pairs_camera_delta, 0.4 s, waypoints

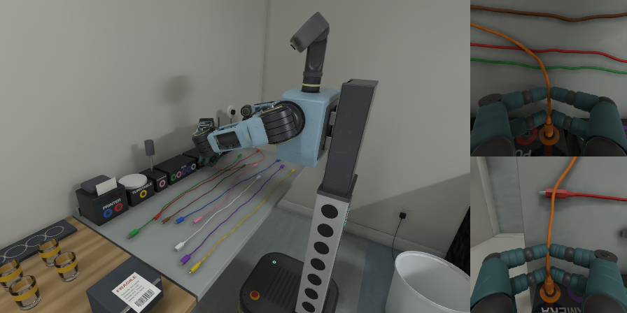R 76 -71 1540, 3 93 37, -52 33 -79, 0, tips 19 -5 108, 19 6 107, -19 7 109, -19 -6 108. L -128 54 1235, 3 93 37, -52 33 -79, 0, tips 19 8 109, 19 -8 109, -19 -8 109, -19 8 109. Base. Camera 566, 2 -92 -40

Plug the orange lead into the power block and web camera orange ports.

R: position x=-12 y=+1 z=+6 rotation rx=-0.3 ry=+0.2 rz=-0.6 grip=+1 thumb thumb_x=+0 thumb_y=+7 thumb_z=-5 index index_x=+0 index_y=-10 index_z=-8 middle middle_x=+0 middle_y=-11 middle_z=-9 ring ring_x=+0 ring_y=+10 ring_z=-9 | L: position x=-12 y=+3 z=+6 rotation rx=-0.3 ry=+0.0 rz=-0.1 thumb thumb_x=+0 thumb_y=-8 thumb_z=-6 index index_x=+0 index_y=+12 index_z=-9 middle middle_x=+0 middle_y=+11 middle_z=-9 ring ring_x=+0 ring_y=-11 ring_z=-9 | base forward=+1 left=+0 turn_left=+0.1
